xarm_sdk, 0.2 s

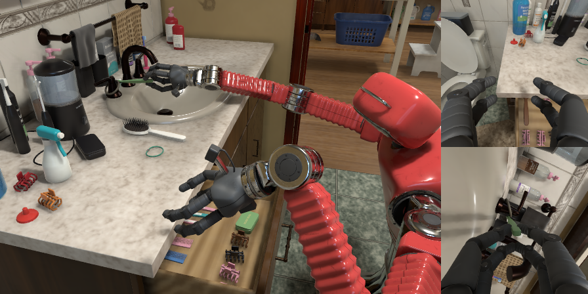R 1007 -241 922, 100 4 -7, 4 41 91, 6, tips 19 -11 146, 18 11 147, -18 5 145, -18 -4 145. L 629 420 937, 85 0 -53, 0 -100 0, 62, tips 18 39 147, 18 -39 147, -18 -39 147, -18 39 147. Camera 413 917 1392, 23 -82 -52, -96 -27 -1
right.set_servo_cartesian([1006.9, -241.4, 922.2, 94.2, 24.0, 93.9])
right.set_gripper_position(41)
right.move_thumb(19.2, -10.9, 145.8)
right.move_index(18.4, 11.2, 146.8)
right.move_middle(-18.4, 5.0, 145.0)
right.move_ring(-18.4, -4.1, 145.0)
left.set_servo_cartesian([628.6, 419.7, 937.1, -179.9, -57.7, -0.2])
left.set_gripper_position(418)
left.move_thumb(18.4, 39.0, 146.7)
left.move_index(18.4, -39.0, 146.6)
left.move_middle(-18.4, -39.0, 146.6)
left.move_ring(-18.4, 38.9, 146.6)

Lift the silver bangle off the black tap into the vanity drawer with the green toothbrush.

right.set_servo_cartesian([1006.2, -242.8, 919.3, 93.6, 21.8, 93.7])
right.set_gripper_position(0)
right.move_thumb(18.9, 18.8, 128.1)
right.move_index(17.4, -34.2, 111.6)
right.move_middle(-18.4, -32.9, 115.1)
right.move_ring(-18.4, 34.7, 114.1)
left.set_servo_cartesian([628.7, 420.1, 937.2, -179.9, -57.7, -0.1])
left.set_gripper_position(422)
left.move_thumb(18.4, 39.4, 147.0)
left.move_index(18.4, -39.3, 146.7)
left.move_middle(-18.4, -39.3, 146.7)
left.move_ring(-18.4, 39.3, 146.7)
